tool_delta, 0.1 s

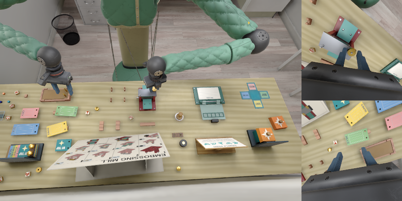R -420 769 400, -4 95 -31, -100 -2 9, 59. L 49 818 455, 1 100 -1, 92 -1 39, 32. Base. Camera 1722, 3 91 42, 100 -4 0

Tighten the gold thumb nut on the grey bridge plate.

R500500500 L500500500500500511481 B500500500
